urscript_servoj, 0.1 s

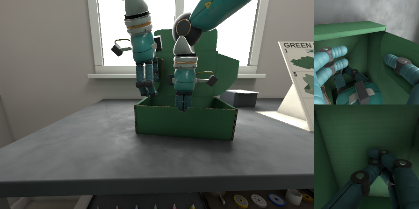R joints 136 38 -117 88 -67 56 71, 552 -33 24, 11 0 -99, -99 7 -11, 0, tips 0 26 141, 12 11 150, -12 10 151. L joints 145 54 -115 111 -97 50 84, 564 54 121, 49 -13 -86, 86 -9 50, 58, tips 0 37 138, 12 -38 139, -12 -38 139. Torso joints 396. Base. Camera 189 9 153, 97 9 -23, 9 -100 0
servoj([2.3720, 0.6587, -2.0503, 1.5322, -1.1762, 0.9730, 1.2309]) # right
rq_move(255) # right
set_thumb([0.000, 0.026, 0.141]) # right
set_index([0.012, 0.011, 0.150]) # right
set_middle([-0.012, 0.010, 0.151]) # right
servoj([2.5248, 0.9406, -2.0041, 1.9357, -1.7013, 0.8669, 1.4662]) # left
rq_move(138) # left
set_thumb([0.000, 0.037, 0.138]) # left
set_index([0.012, -0.038, 0.139]) # left
set_middle([-0.012, -0.038, 0.139]) # left
set_torso([0.396])
set_base([0.000, 0.000, 0.0000])

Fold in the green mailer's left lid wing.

servoj([2.3668, 0.6534, -2.0542, 1.5300, -1.1813, 0.9672, 1.2334]) # right
set_thumb([0.000, 0.032, 0.135]) # right
set_index([0.012, 0.013, 0.151]) # right
set_middle([-0.012, -0.005, 0.146]) # right
servoj([2.5176, 0.8365, -1.9915, 1.8204, -1.6642, 0.9240, 1.4366]) # left
rq_move(137) # left
set_base([0.000, 0.000, 0.0001])
